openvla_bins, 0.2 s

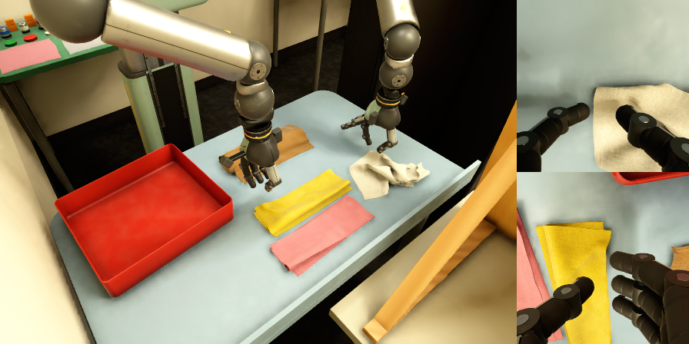R 14 23 850, 9 70 71, -59 -53 60, 15, tips 0 -17 145, 23 15 146, 0 15 146, -23 15 147. L 337 -81 1025, 3 68 73, 60 57 -55, 22, tips 0 21 145, 23 -102 129, 0 -19 146, -23 -103 129. Base. Camera 714, -2 -71 -70

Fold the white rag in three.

128 128 128 128 128 128 31 128 128 128 128 128 128 128 128 128 128 128 128 129 132 134 125 130 126 46 128 128 128 128 128 128 128 128 128 128 128 128 128 128 128
